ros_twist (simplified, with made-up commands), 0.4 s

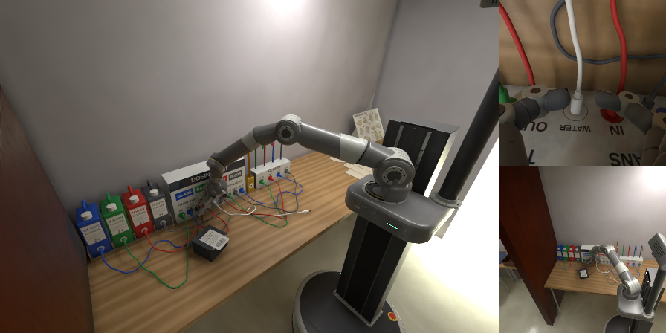R 447 -649 62, 3 -16 -99, 100 5 2, 27, tips 0 -26 158, 30 124 158, 0 24 160, -30 125 157. Base. Camera 875 264 841, -51 -71 -48, -81 59 -1

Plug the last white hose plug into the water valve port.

twist: {linear: {x: -0.020, y: 0.097, z: 0.099}, angular: {x: 0.05, y: -0.10, z: -0.03}}
gripper: {position: 0.026}
thumb: {thumb_x: 0.000, thumb_y: 0.000, thumb_z: 0.000}
index: {index_x: 0.000, index_y: 0.000, index_z: 0.000}
middle: {middle_x: 0.000, middle_y: 0.000, middle_z: 0.000}
ring: {ring_x: 0.000, ring_y: 0.000, ring_z: 0.000}
cmd_vel: {linear: {x: 0.000, y: 0.000}, angular: {z: 0.000}}
